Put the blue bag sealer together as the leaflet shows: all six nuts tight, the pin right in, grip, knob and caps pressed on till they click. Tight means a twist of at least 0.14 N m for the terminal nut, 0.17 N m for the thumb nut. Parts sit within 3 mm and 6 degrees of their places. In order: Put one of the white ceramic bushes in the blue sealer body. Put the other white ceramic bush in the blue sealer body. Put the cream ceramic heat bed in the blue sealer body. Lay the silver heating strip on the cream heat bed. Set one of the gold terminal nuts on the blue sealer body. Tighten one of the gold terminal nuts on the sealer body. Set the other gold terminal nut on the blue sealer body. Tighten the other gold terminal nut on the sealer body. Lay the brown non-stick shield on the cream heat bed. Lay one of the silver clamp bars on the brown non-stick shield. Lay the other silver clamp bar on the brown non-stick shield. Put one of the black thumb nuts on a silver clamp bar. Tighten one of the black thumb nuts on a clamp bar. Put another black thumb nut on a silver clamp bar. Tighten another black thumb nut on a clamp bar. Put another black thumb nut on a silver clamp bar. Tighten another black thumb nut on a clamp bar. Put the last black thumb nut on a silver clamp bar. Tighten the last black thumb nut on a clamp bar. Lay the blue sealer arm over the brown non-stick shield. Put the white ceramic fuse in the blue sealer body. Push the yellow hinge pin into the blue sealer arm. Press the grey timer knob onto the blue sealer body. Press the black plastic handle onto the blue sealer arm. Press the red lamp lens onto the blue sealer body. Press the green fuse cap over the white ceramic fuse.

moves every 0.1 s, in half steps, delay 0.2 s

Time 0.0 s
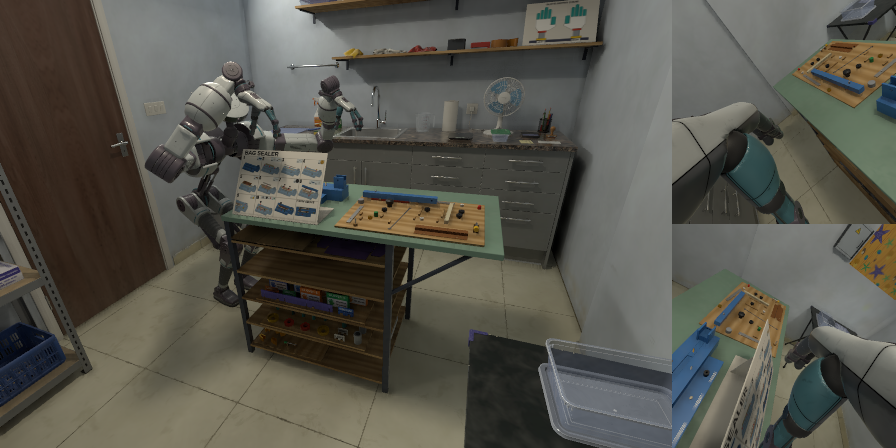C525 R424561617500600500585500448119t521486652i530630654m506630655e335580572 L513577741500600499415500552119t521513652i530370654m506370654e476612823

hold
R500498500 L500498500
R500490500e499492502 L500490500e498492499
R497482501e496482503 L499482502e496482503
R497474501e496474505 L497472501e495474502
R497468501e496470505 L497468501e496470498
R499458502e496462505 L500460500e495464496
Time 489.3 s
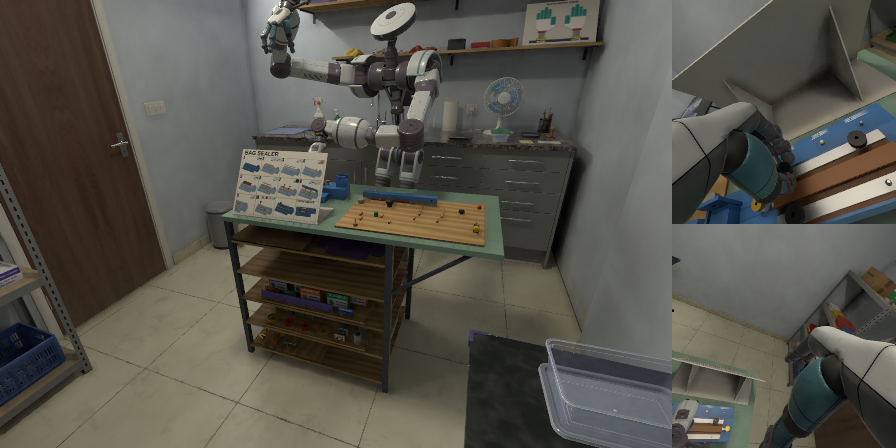C525 R440480680500600500438500422119t521486652i530630654m506630655e421494788 L469623654500600500520500598014t522461653i534427654m509424655e582574639

hold
hold
hold
hold
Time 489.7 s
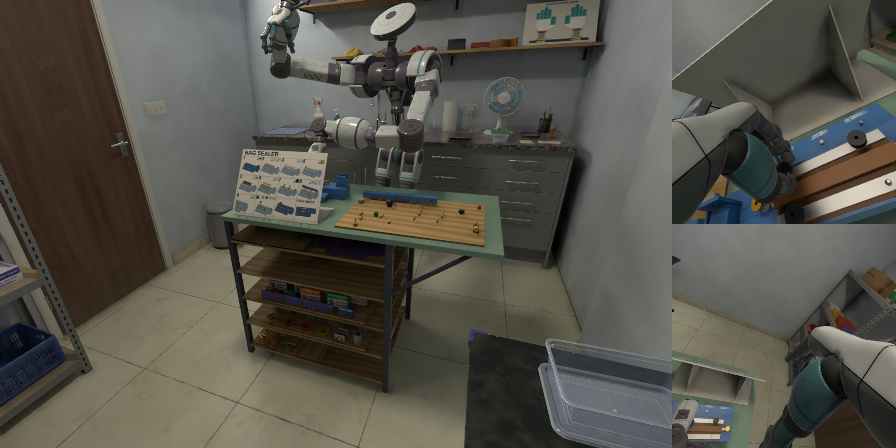C525 R440480680500600500438500422119t521486652i530630654m506630655e421494788 L469623654500600500520500598014t522461653i534427654m509424655e582574639

hold
L501500498
L504500497
L503504499
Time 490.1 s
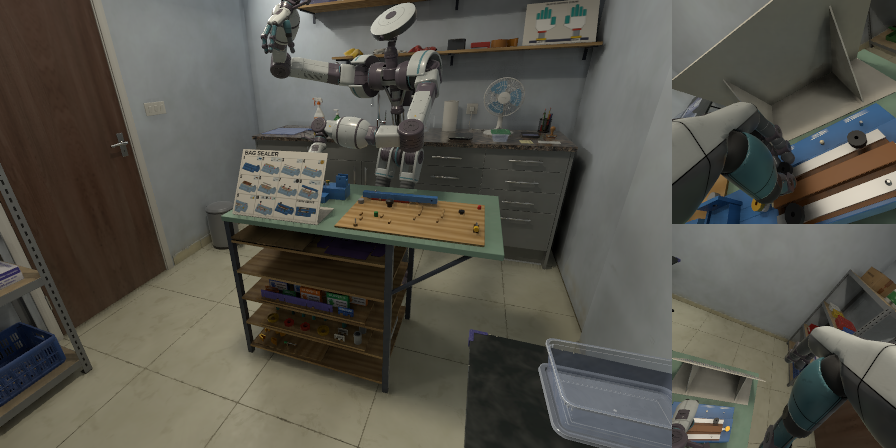C525 R440480680500600500438500422119t521486652i530630654m506630655e421494788 L469623654500600500520500598014t522461653i534427654m509424655e582574639

L500506500
L500508500
L500508500
L500506500
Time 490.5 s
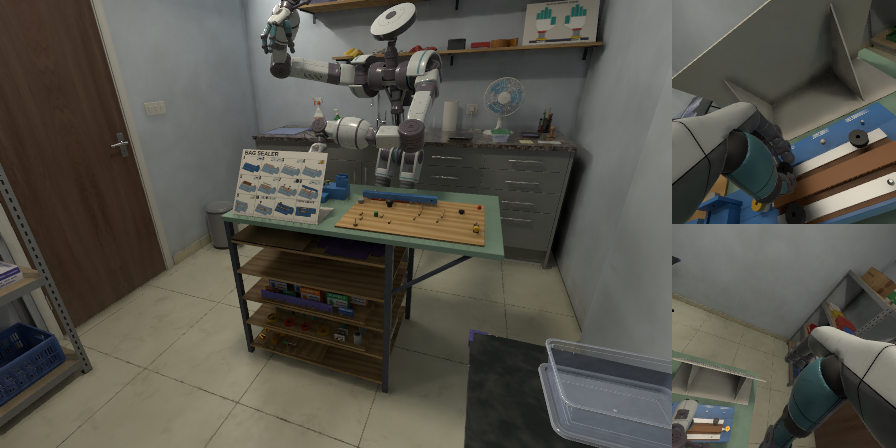C525 R440480680500600500438500422119t521486652i530630654m506630655e421494788 L469624654500600500520500598014t522461653i534427654m509424655e582575639

L500500500
hold
hold
hold
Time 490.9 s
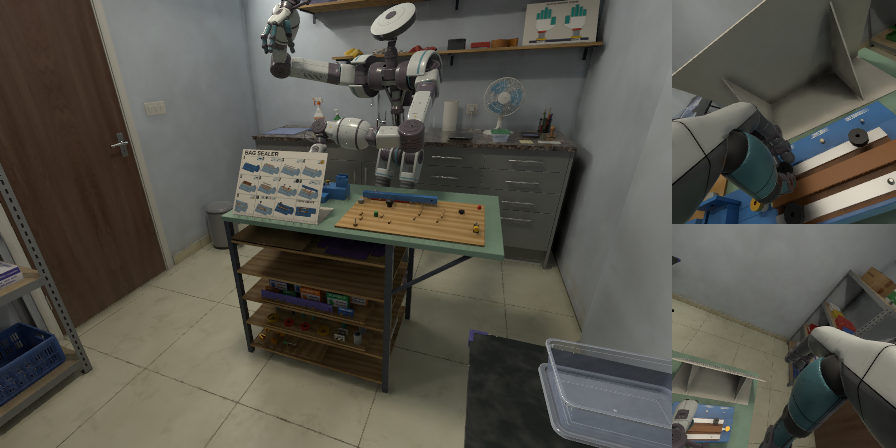C525 R440480680500600500438500422119t521486652i530630654m506630655e421494788 L469624654500600500520500598014t522461653i534427654m509424655e582575639

hold
hold
L499500502501516498500
L499498502501536498500
L502498501500558500500
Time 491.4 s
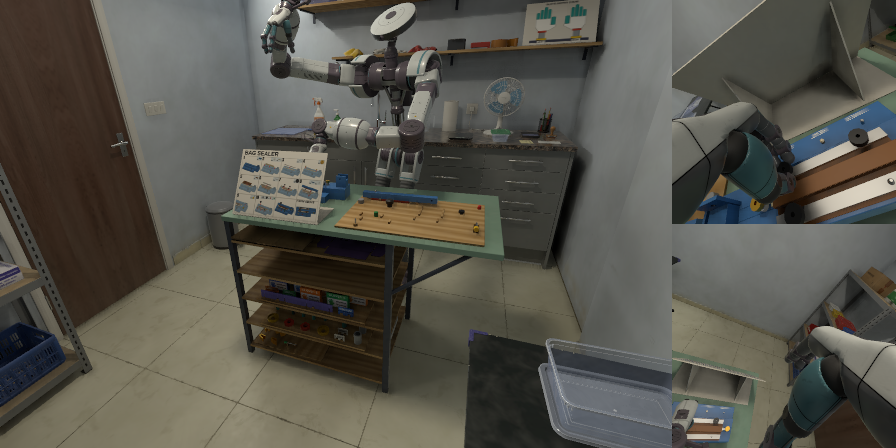C525 R440480680500600500438500422119t521486652i530630654m506630655e421494788 L469624654500600500520500598014t522461653i534427654m509424655e582575639

L502498501500574500500t500488497i499505499e565462458
L502498501502586501500
L501498498504592502500e571452459
L501500498504588502500
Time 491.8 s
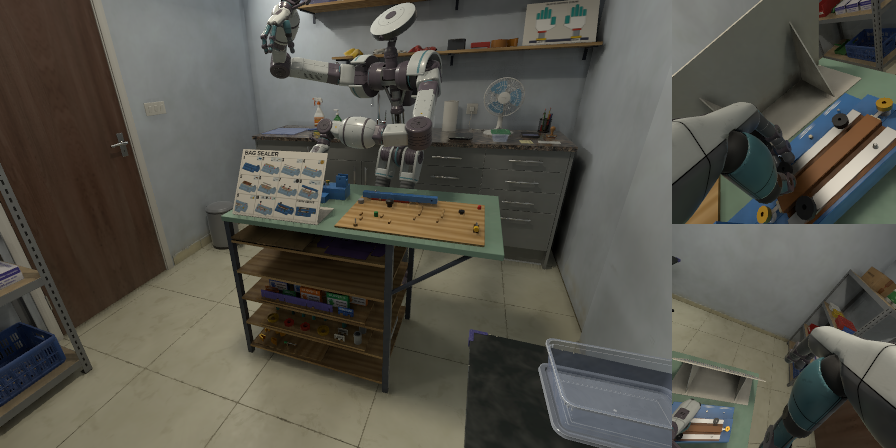C525 R440480680500600500438500422119t521486652i530630654m506630655e421494788 L469624654502600499556500583014t522460653i534427655m509424655e591570633

L502498496504580502500
L502498496504570502500
L500498496504564502500e517454479
L499500497504560500500
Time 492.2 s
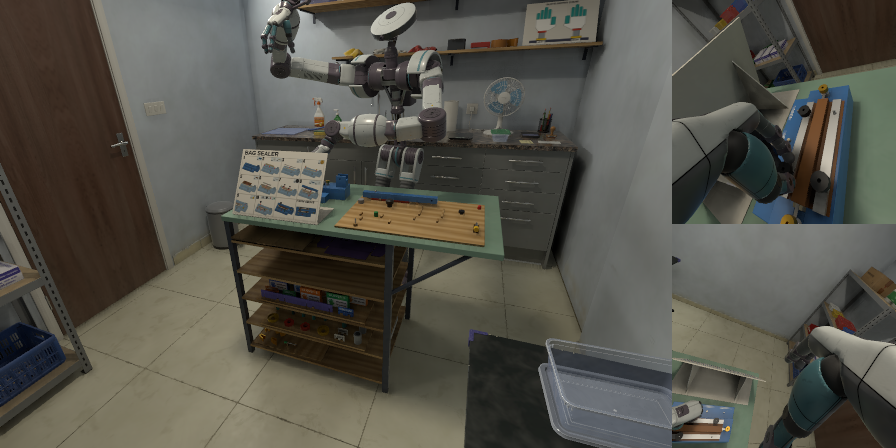C525 R440480680500600500438500422119t521486652i530630654m506630655e421494788 L469624654502600498595499533014t521461653i534427655m509424655e602560626

L499498497504558500500
L499500497504558500500
L501500498503558499500
L500500500503560499500
